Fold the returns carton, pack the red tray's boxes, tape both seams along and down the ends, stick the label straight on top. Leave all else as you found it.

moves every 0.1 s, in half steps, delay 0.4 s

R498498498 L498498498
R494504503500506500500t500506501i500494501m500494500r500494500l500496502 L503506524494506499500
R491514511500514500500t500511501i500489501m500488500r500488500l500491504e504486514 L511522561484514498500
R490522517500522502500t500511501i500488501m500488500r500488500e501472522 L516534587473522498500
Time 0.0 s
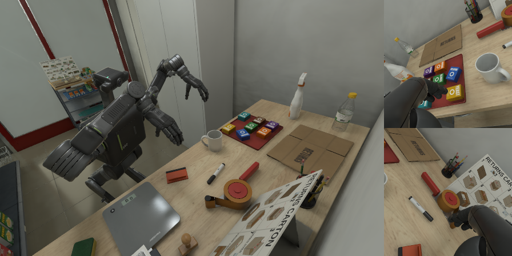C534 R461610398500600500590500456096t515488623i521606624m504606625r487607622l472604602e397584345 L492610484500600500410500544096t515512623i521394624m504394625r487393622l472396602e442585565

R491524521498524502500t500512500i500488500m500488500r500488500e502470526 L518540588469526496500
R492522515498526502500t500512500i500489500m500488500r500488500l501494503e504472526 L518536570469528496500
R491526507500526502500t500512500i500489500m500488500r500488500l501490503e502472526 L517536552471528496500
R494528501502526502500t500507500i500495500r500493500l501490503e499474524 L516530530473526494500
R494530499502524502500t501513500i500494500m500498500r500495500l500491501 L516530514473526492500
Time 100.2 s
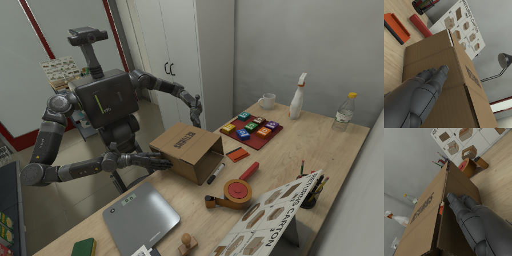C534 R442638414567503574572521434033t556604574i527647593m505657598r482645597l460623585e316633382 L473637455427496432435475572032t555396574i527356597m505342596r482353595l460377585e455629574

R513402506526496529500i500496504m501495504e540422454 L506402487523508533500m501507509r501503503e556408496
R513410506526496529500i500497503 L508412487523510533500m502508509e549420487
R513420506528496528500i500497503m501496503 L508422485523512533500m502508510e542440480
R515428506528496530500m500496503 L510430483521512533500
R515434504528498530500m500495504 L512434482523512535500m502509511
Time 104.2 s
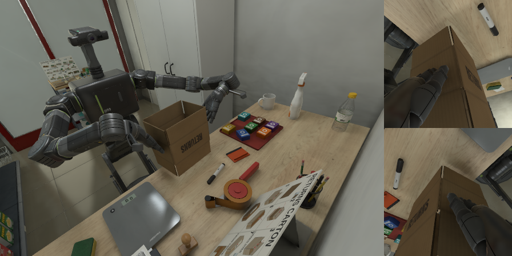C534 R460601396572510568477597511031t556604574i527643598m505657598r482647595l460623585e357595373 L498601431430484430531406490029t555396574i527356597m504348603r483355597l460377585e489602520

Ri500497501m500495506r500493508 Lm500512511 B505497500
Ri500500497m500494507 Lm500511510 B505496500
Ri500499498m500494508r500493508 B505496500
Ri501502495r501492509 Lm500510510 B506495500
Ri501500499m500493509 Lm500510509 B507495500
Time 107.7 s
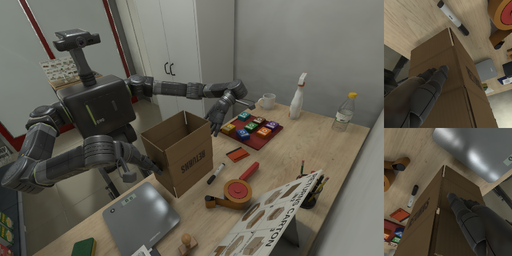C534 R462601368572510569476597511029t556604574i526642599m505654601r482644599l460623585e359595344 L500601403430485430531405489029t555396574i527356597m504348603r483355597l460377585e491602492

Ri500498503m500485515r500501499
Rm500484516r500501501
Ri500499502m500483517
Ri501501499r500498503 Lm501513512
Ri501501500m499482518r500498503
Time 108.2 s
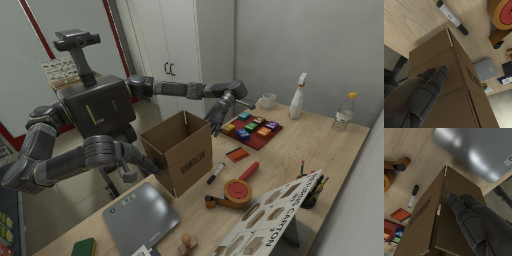C534 R462601368572510569476597511032t556604574i526644595m504656598r482646594l460623585e359595344 L500601403430485430531406489029t555396574i527356597m504349604r483355597l460377585e491602491

Ri500499502m499481518r500498503 Lm501512511
Ri500499502m499481518 Lm500511511
Lm500511511
Rm500481518r500498502 Lm500511511
R500496516 L483496496
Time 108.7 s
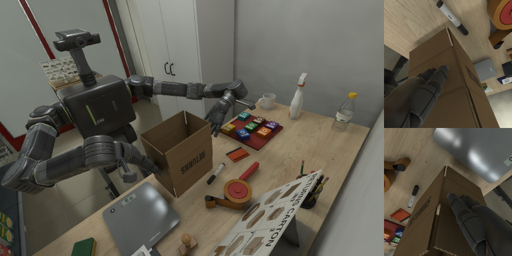C534 R462601368572510569476597511031t556604574i527644596m504655600r482646596l460623585e359595344 L500601403430485430531406489029t555396574i527356597m505348603r483355597l460377585e491602491

R489498526m500481517 L473496506
R480500533 L461500513m499513513
R475504538 L456502518
R477510536r500500499 L460510516
R486520530r500501499 L469518508
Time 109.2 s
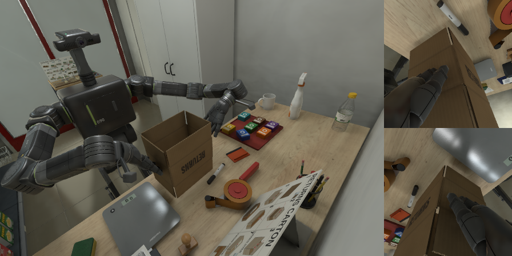C534 R461602369572510568476597511030t556604574i527644597m504654602r482644598l460623585e358595344 L499602404430485430531406489030t555396574i527356597m505346601r483355597l460377585e491603493

R497524521 L480522501
R504522514 L485520494
R506512511 L489512491m501514514
R506504511m499483515
hold
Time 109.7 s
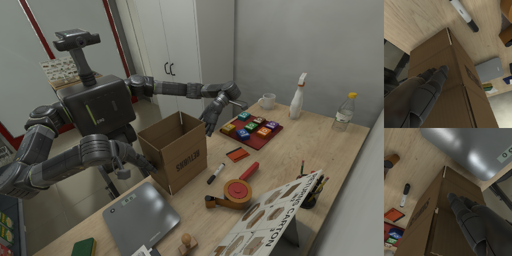C534 R455606374572510568476597511030t556604574i527644597m505653603r482645597l460623585e352599342 L494606408430485430531406489031t555396574i527356597m503345600r483355597l460377585e490606501

Lm502515514
Rm500484514 Lm502515514
R504498512m500485514 L489496491m502515514
R491502505505502489500m500485513 L497498505489496506500m502515514
R473500498502500486500m500486513 L505498520486494502500m502515514
R465472499498500482500 L497468525484494490500m502514513
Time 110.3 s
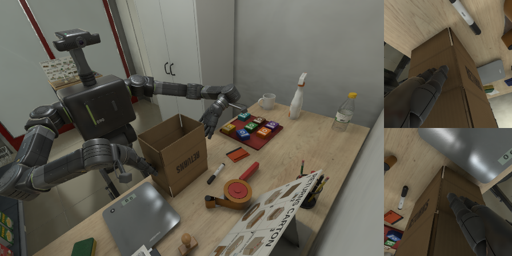C534 R455608374572510569476597511029t556604574i527644597m504652604r482645597l460623585e352600343 L494608409430485430531406489030t555396574i527356597m503346601r483355597l460377585e489607501

R467432507493502479500 L481430521487498478500
R470406514489502477500m499496503 L468400517489500467500m500507506
R470400514487502478500m499499500 L465396513493502465500m499505504
R471400512485500478500m500501499 L465398513493502465500m499502502
R473406510485500480500m500501499e485456492 L469402512493502467500m499499499
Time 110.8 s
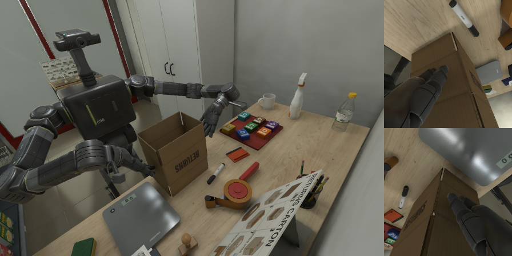C534 R450603373572507569483598507024t556604574i527644597m504642613r482645597l460623585e345600341 L494603412430486430524403495024t555396574i527356597m506358613r483355597l460377585e489605507

R481434507490500487500m500506495 L479432509495502477500m499492493
Rm500509492 L488466504498502488500m499490491
R496494501500500498500m500509491 L496494501m499490491
Rm500506493 L498500500500500500500m500492492
hold
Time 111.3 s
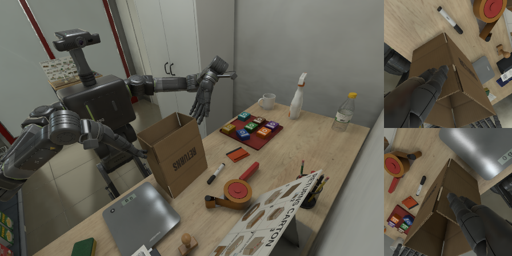C534 R445582376574504567499600495025t556604574i527644597m504643612r482645597l460623585e341591339 L487582415427503432496400500024t555396574i527356597m505359613r483355597l460377585e491595509

hold
L496496501
hold
R494498501
hold
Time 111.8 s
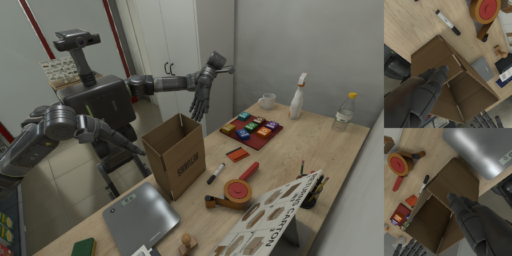C534 R445581376574503567500600495030t556604574i527644597m504653602r482645597l460623585e341591339 L487581415427504432495400500030t555396574i527356597m504347602r483355597l460377585e491595508

hold
hold
R519496491500488500500 L488496498500488500500
R538494485500478500500 L479496493500478500500
R546494500498480502500 L471494484502480498500
R540494523496490503500 L470494472504490497500
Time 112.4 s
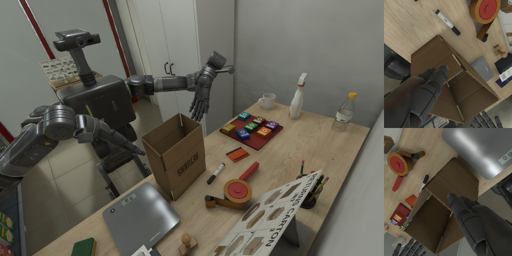C534 R444581376574503567500600495030t556604574i527644597m504653602r482645597l460623585e340591339 L487581415427503432495400500030t555396574i527356597m504347602r483355597l460377585e491595508

R536500541494498503500 L460498459505498495500
R537508547493500505500m501499501 L453508450507500493500e507496463
R540520553491502507500i499499501m500499502 L450520446509500491500e507496461
R542534555491502509500i499500500m500499502 L452534446509500491500r500501501
R541550551489502510500 L455550450511500490500m502503504
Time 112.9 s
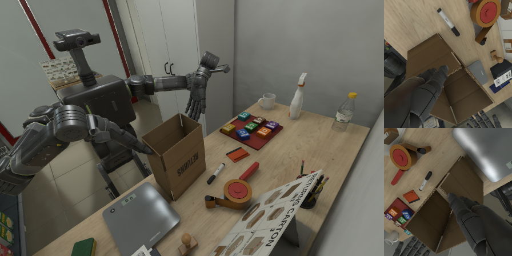C534 R453581378566506575498600493030t556604574i527644597m504654600r482645597l460623585e353589342 L482581410435506424494400497030t555396574i527356597m504345601r483355597l460377585e491595509

R534560544488502512500m498497504 L462558457513500490500m502504504
R525568533486502514500m498497504 L469566466514500488500
R518572526484500514500 L474572475516498486500m500504504
R510574515482502517500 L484574486518498483500m500502503
R503570506480502517500m500499501e517494510 L491570495520498481500m500500501
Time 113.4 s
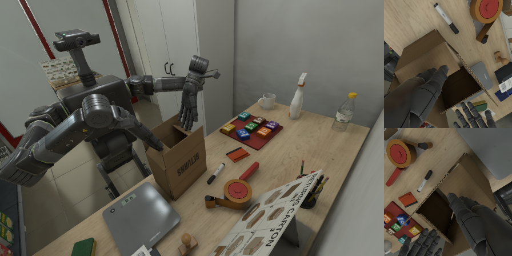C534 R462588388565518574491598484031t556604574i526644597m505656599r482645597l460623585e364586346 L473588400436518425485402488031t555396574i527356597m505344599r483356598l460377585e492594499

R491560495482502515500m500502498 L501558506518500483500m500498498
R484548486486500512500m500502497 L508546513514500488500m500498498
R479532481 L513532518509500493500
R479520481496500503500m501504495 L515520520m499496496
R486510486m501502497 L508510515i500499498
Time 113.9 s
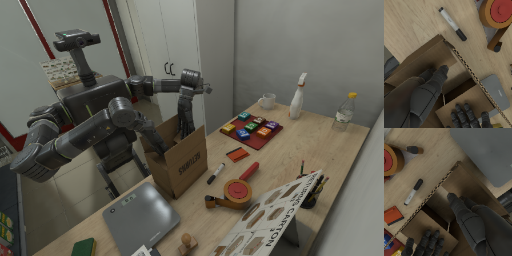C534 R466605392562538569477592469028t556604574i526644597m503650606r482645597l460623585e369585349 L469605396440538429473407474027t555396574i527356597m505352608r483356598l460377585e492596494

R491504491m501503496 Lm498495493r500499499
Rr500502498 Li500498497m498494493
R495500493 L502498502m498493492
R509480509502500498500m501507493r500502497 L490478489498498502500i500497497m498494493
R521454523505500495500m501507492r500500499 L478452473495498505500m498495494
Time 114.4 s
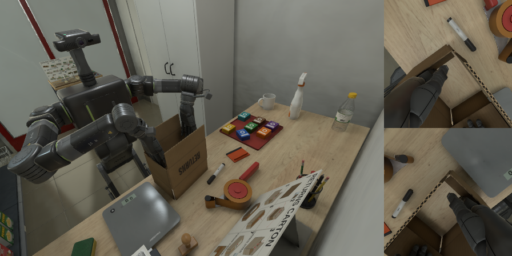C534 R463611390560544567474590465028t556604574i526644597m504649607r482644599l460623585e367586348 L472611399442543431468410470027t555396574i527359599m505351607r483356598l460377585e492597497

R520424526509500493500m500506492 L476426475493500507500m499496494
R506414513509500493500 L484414486493500507500i500501501m500496495
R497410505507500493500 L492410499493500507500
R496416503507498493500m500502498 L494416501493500505500
R498442502505500493500m500498503r500500501 L496442501m501503503
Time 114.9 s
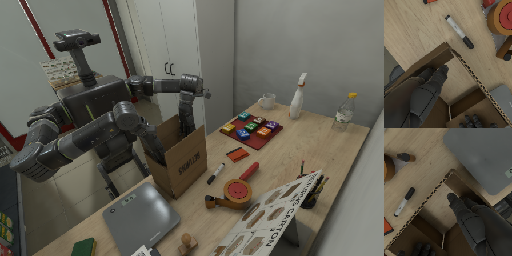C534 R466606392561541568475591467030t556604574i526644597m505653603r482645597l460623585e371584350 L470606396441541430471409471031t555396574i527355595m503346601r483355597l460377585e492595492

R498474500m500497504 L498472498496500503500m501503504
Rm500497504 Lm501503504
hold
L496498501
Rr500500499
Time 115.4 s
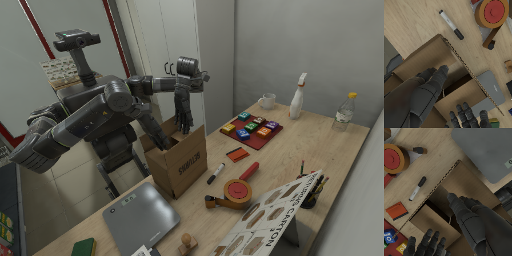C534 R466589394563534570480594472031t556604574i526644597m504656599r482646597l460623585e371578350 L468589395440535428475406476031t555396574i526356596m504345599r483355597l460377585e492589489

hold
L494498503
hold
hold
Rr500500501
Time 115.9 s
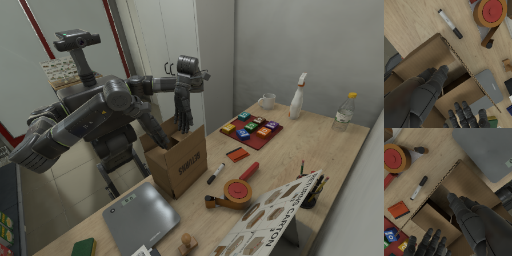C534 R466588393563534570480594472030t556604574i526644597m504653602r482645597l460623585e371578350 L468589395439534428475406476030t555396574i526356596m504347602r483355597l460377585e492590489

hold
hold
R496454501 L496454501
R494416501498498500500r500500499e508444515 L498416500500500498500
R482414500492488497500 L508410497500492486500e497436476
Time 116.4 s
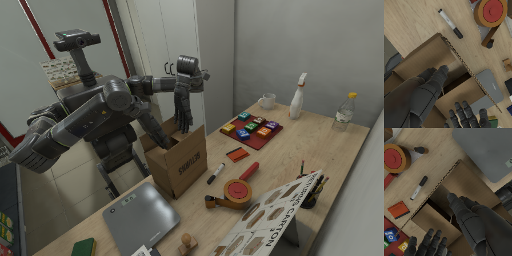C534 R466589393563534570480594472030t556604574i526644597m504653602r482646597l460623585e371578350 L468589395440534428475406476030t555396574i526356596m504347602r483355597l460377585e492590489

R468450502485478496500r500500499e492464503 L519442493500484474500e498446486
R460474502483470492500 L529462490499480464500
R458486504481468493500 L533474487499480462500
R461480507481468493500 L534468485496482460500
R461486513481468493500 L532474485496486460500
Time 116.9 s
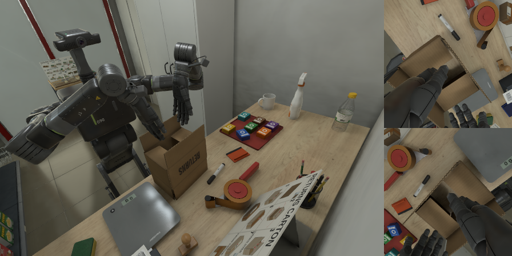C534 R464576394559537572483593467030t556604574i526644597m504653602r482645597l460623585e371569352 L471575395446538425469408475030t555396574i526356596m504347602r483355597l460377585e492580486

R462488515481468493500 L532478485496490458500
R460488518481468493500 L532480485498492458500
R462490519481470493500 L530484484498494458500
R463494521481470493500 L528488482498496458500
R465496525481468491500 L528492482500500458500
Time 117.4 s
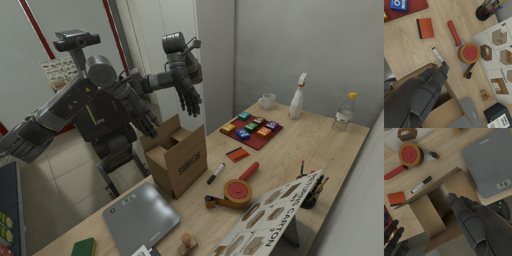C534 R454573396541546579499587450030t556604574i526644597m504653602r482645597l460623585e369567351 L480570391470550419445422472030t555396574i526356596m504347602r483355597l460377585e491573483

R465496527483468492500 L526494482500504458500
R466498529483468492500 L524498483502508457500
R466500531483468492500 L522504483502512459500
R468502533481468491500 L518506483505514461500
R470504532481470491500 L514510486505516463500
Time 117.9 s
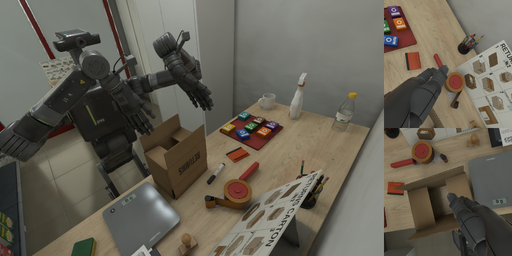C534 R446573401524556579519577439030t556604574i526644597m504653602r482645597l460623585e367566350 L489568387490557418422445471030t555396574i526356596m504347602r483355597l460377585e490569481

R470506534481468491500 L512514486507520463500
R471508536483468490500 L509516489509522464500e504506516
R471510536483470490500 L505518489511522466500e502500512
R473512538482470488500 L501518490512524468500
R475516536480470489500 L497524492514526472500
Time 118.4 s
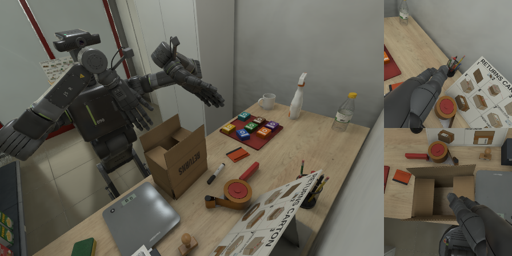C534 R438574409509567574541565436030t556604574i526644597m504653602r482645597l460623585e367565351 L494571383499562421405474481030t555396574i526356596m504347602r483355597l460377585e490571482

R475514536480468489500 L495522493517528473500
R475518536481470491500 L491526495521528477500
R477520536480470489500 L488526498523530479500
R478522533480470489500 L484526500524530483500
R480522531480470489500 L482524502526530486500
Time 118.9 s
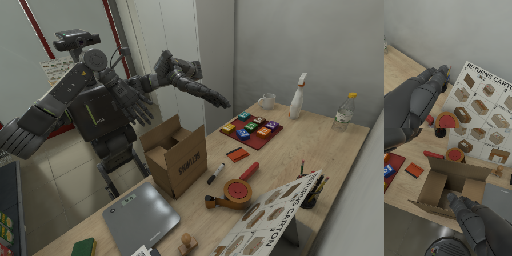C534 R432578417498578563561551440030t556604574i526644597m504653602r482645597l460623585e368564352 L495576381500570429400500500030t555396574i526356596m504347602r483355597l460377585e491572485

R480526529480472489500e499484504 L478524505529528490500
R482528527480472487500e490472503 L477522505529528494500
R483528523478472487500e492476503 L473522508532528498500
R485530520478474487500e503490506 L473520508533526502500
R486532516478474489500 L473518510533526504500
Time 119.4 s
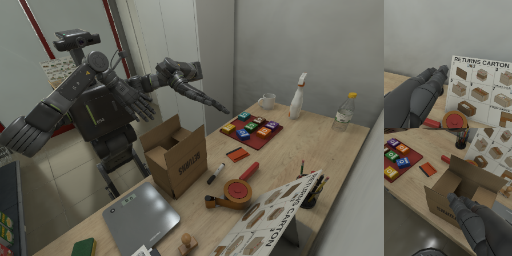C534 R428584424491587548579535450030t556604574i526644597m504653602r482645597l460623585e370564353 L492583382495584445404511526030t555396574i526356596m504347602r483355597l460377585e491572486

R488534514478474487500 L473516512533524505500
R489536510476474487500 L473516512536524509500
R491536505476476487500 L471514512536522511500
R492536499474476487500 L471512512534522513500
R493538495474476487500 L472512514534520513500
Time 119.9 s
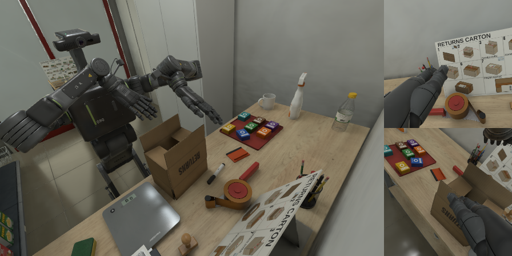C534 R425592428492595529592519464030t556604574i526644597m504653602r482645597l460623585e370561354 L486589385485595471412500548030t555396574i526356596m504347602r483355597l460377585e490570483

R493540491474476487500 L474512514534518513500
R494542487474478487500 L474510514534518515500e487484463
R497542480472478488500 L474510514535518517500
R499542476472480488500 L472508514535516519500
R500542472470480490500 L472508514535516519500
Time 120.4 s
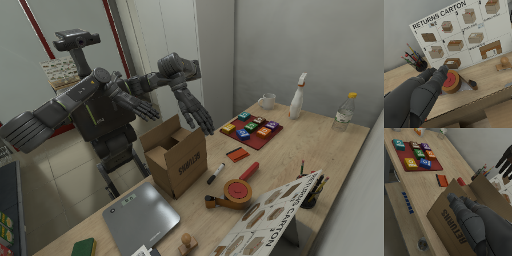C534 R424602427498600508598503482030t556604574i526644597m504653602r482645597l460623585e371562354 L480593389472596503423476559030t555396574i526356596m504347602r483355597l460377585e488568475

R500540470472482490500 L476508513533514518500e483480466
R501526478481488493500 L483506510522508513500e488478484
R499510490 Le495488495
hold
hold
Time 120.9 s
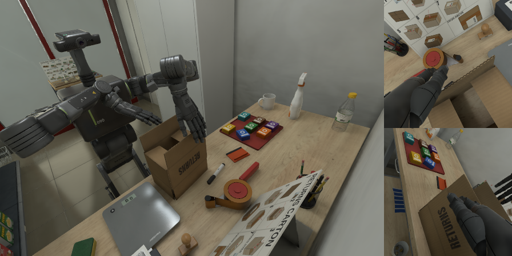C534 R425612420508599485600492499030t556604574i526644597m504653602r482645597l460623585e370565352 L473596394460585534437448557030t555396574i526356596m504347602r483355597l460377585e485565466

hold
hold
R498498498
R500498498 L498498498
hold
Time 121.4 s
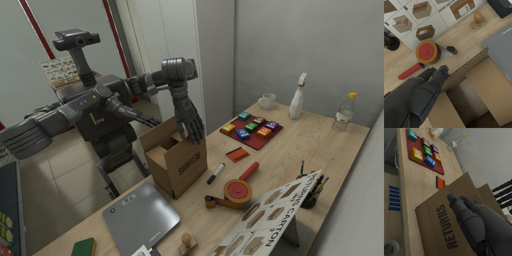C534 R425614419510598481600490502030t556604574i526644597m504653602r482645597l460623585e370565352 L473596394458583537439444556030t555396574i526356596m504347602r483355597l460377585e484564466

hold
L498498500
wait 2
R505498493 L491496505500502500500e499490506
R514496486 L482494513e500484514
R523494477 L467490527e502476526
R529492474 L457486538
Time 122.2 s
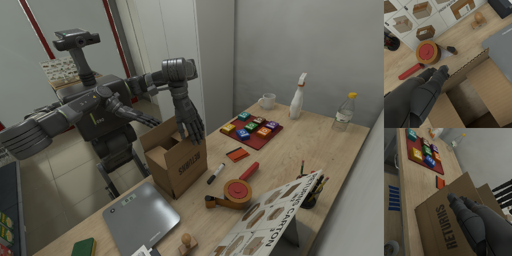C534 R426614418510598481600490502030t556604574i526644597m504653602r482645597l460623585e370565352 L473596394458583537439444556030t555396574i526356596m504347602r483355597l460377585e484564465

R532498467r500499502 L452488545505500503500
R535504465 L451494543510500511500i500501501e503490522
R537514463r497501499 L457504536514502514500e500488514
R535524465r495503497 L464512533514502516500i501502503m500502502r500503503e502494512
R530532470 L481520537514500516500r500504504
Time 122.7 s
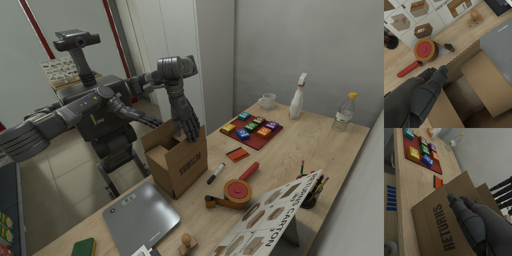C534 R430613414509598482600491502030t556604574i526644597m504653602r484643599l460623585e367567350 L467595399459583538439444556030t555396574i526356595m504346602r483354597l460377585e485560471

R525534474r494504495 L498526545514500516500i501503504r500504504
R519532479500504502500r494502497 L519532550514500514500i500504504m500507509
R516526484r495502497 L529532550514500512500m498509511
R514520486m497497503r496500499 L530530542i499500500r500500501
R511514488m497497504r498500500 L520526529507498507500m496508509r500499499
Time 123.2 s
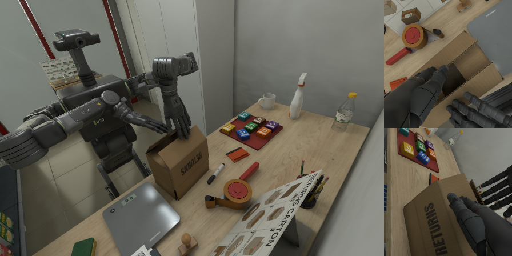C534 R438617407511598481599489503030t556604574i526644597m506654601r485645598l460623585e366572348 L460596408451575544445434551033t555396574i527355595m505341595r483354596l460377585e486560476

R512512484r501499502 L510520517m496506507r500499499
R517510479m497495507r503498502e502500502 L505512507m496505505r500499499
R523508475m497495507r503498502e502498502 L501510504m495505505
R526508472m495494507r502498502
R521518475m494495506r501499501 Li501502502m495505506
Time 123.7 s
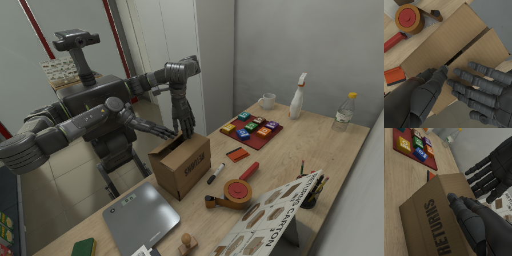C534 R442621403512597481599488502032t556604574i526644597m505657597r479647595l460623585e365575347 L465602417447570548449428548030t555396574i527357597m507347602r482356598l460377585e489565482

R511532480 Li501503503
R498542484m493494507 Li501504504m494505505
R490546485i500499501r500499501 Li501503504
R490538487m493492510 Lm494505505
Rm495491510r499499502 Li500502502
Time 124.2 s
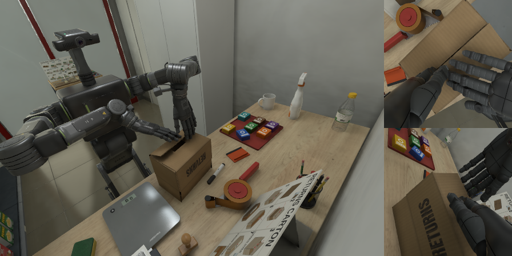C534 R447623399513597481599487503032t556604574i526644597m507657598r483644598l460623585e364577347 L466602417448571547449430549031t555396574i526354593m506347603r482354596l460377585e489565483

Ri498494507m497491510r499501500 L500508502i499500501m494505505
Rm498491510 Li499500500
Rm499489511 Li500499499
R495518495m499489512 Lm494505505
R495526495i498494507m500487513r500500499
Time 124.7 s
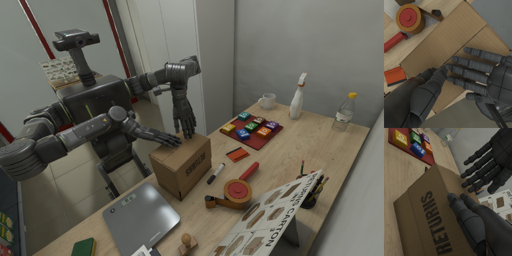C534 R446627398514597481599486503034t556604574i528648591m502657598r482644598l460623585e363580346 L465602417448571548449430549029t555396574i527358598m505347602r482355597l460377585e489565483

R495530495i498494507
Ri498493508r500500499
Ri498492510m501487513
hold
Ri497491511m502487514 Lm495504505
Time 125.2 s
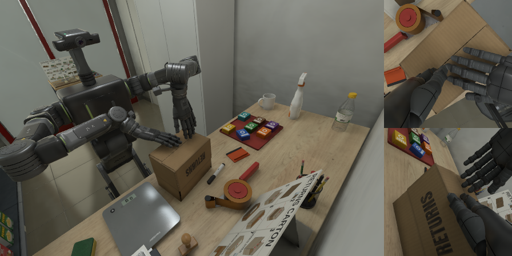C534 R446628398516597481599485503033t556604574i528648591m502657598r482645597l460623585e363581346 L465602417448571548449430549030t555396574i527356597m504347602r482355597l460377585e489565483

Ri497490512
Ri497489512m502486515 L502498500e497492494
Ri497489513m503485515 L504490497m495505505e493480495
Ri497488514m503485516 L516490488506492503500m496506506e491474491
R493526493i497488514m503484516 L529498478504486501500
Ri497486515m504484516 L528510482
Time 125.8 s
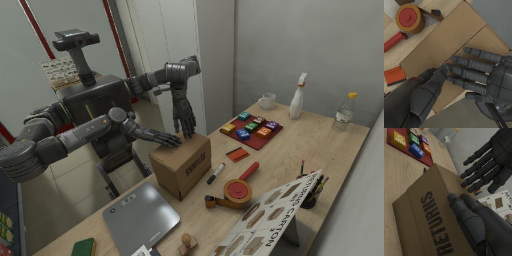C534 R446628398517597481599484503033t556604574i528648591m502656598r482645597l460623585e363581345 L465602417448571548449430549030t555396574i527356597m504347603r482355597l460377585e489564483

R493522493i496485515m504483517 L517520492502494502500m500499499
R493502493m504482517 L506518499m500497497
R495480493500502518500i496484516m504482517e509464507 Lm501495495
R507474495500496516500i497485514 Lm501493493
R524480497500490512500 L502512498505500505500m501492492
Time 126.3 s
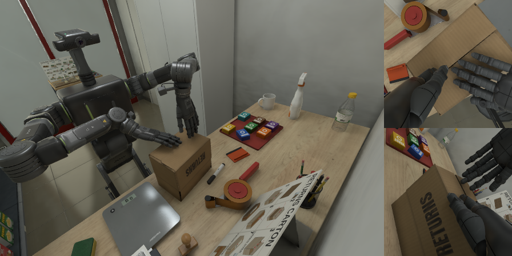C534 R447628398517597481598483503032t556604574i527646594m503655600r482645597l460623585e363581345 L469601415445570546447428545026t555396574i527356597m501355611r482355597l460377585e488561481

R531492492i500491507m501489508 Lm502491491
R530502486i501495504m502494505 Lm502491490
R520516485i502499501m502498502 Lm503492491
R509530489i502503498m502501499 Lm503492490
R497542490i503504497m502503498 Lm504495494
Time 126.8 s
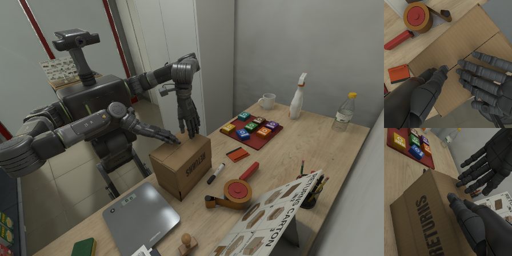C534 R449622397513597481599488506017t556604574i523631608m505641614r482645597l460623585e364576347 L470602415445571545446429545026t555396574i527356597m502354610r482355597l460377585e488561482

R489548491i503505496m502503497
R489544493i504503498m502502499 Lm504498497
Ri504501499m502500500 Lm504500500
Ri504499501m502499501 Lm504501501
Ri505497502m501498502
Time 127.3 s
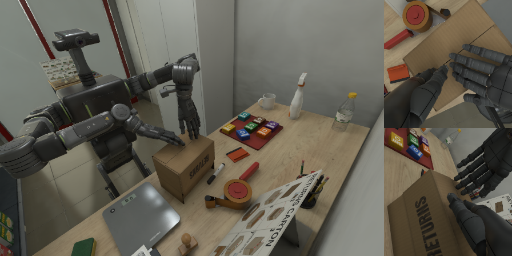C534 R452624394515597482599486507022t556604574i524636605m505645610r482645597l460623585e363580346 L470602415445570545446428544032t555396574i527356597m503342596r482355597l460377585e488562482

Ri505499500m501498501 Lm505501502
R502522500i505498502m501498502 Lm505503505
R502526502 Lm505503503
R500526502i504497503
Ri504496505 Lm504503503
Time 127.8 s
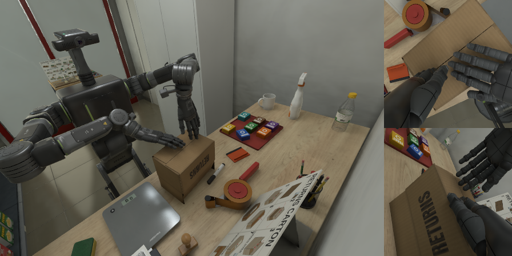C534 R451627393517597482599484507030t556604574i525644596m505653602r482645597l460623585e362581345 L470602415444570545446428544032t555396574i527356597m503342596r482355597l460377585e488562482

Rm501494507
Ri504493508
Ri504494507m501493508 Lm504504505
Ri504493508m501493509 L498506500
R496518503i504491510m501492509 L497508505503506506500m504505506
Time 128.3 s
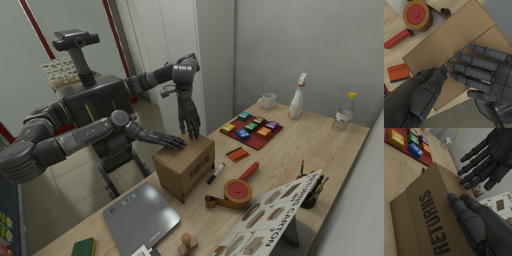C534 R451628393517597482599484506033t556604574i527647591m504657598r482645597l460623585e362582345 L470602415445570545445428544032t555396574i527356597m504343597r482355597l460377585e488562482

R493518505i504491511m501491510 L493510511503510506500m504505507
R489516510i504490511m501492509 L492512515503512506500m504506508
R487510510i504491510m501491510 L490514516503512506500m504508510
R489496508i504490511m502490510 L491514511m504510512
R494482503i504490511m502490510e511468509 L495514507505506507500m504510511e502508498
R500474498e513462508 Lm504510510
R505474493i502493507m500493507 Lm504510509
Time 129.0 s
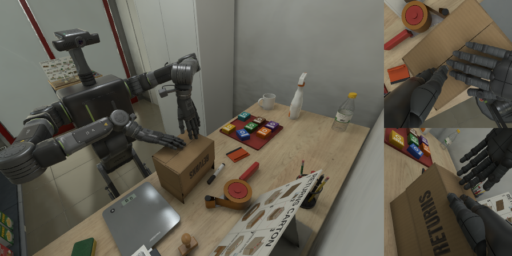C534 R450628394517597482598484506032t556604574i526646594m504655600r482645597l460623585e362582345 L469603417447571547447430547032t555396574i527356597m504343597r482355597l460377585e488562483

R520482487i501496504m499497503 Lm504507506
R534494483i500498501
R532506483501502504500i500501499m498500501 Lm503507507
R517514490i500501498m499504496 Lm503508508
R501524492i499501499m499506493
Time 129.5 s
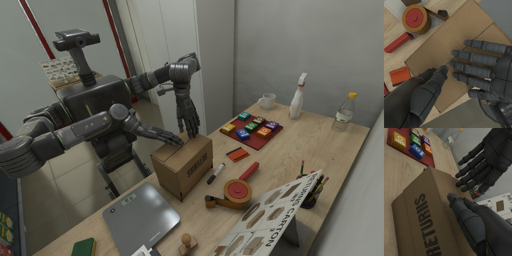C534 R451622394512598482599489507023t556604574i531636604m506646609r482645597l460623585e363576346 L470603417450573547446432549029t555396574i527356597m505348603r482355597l460377585e488562484

R493530493m500506493
R487536492i498499501
R485538492i497499501
R487532492i496498503m500499501
Ri496497504m500498502 Lm503508509
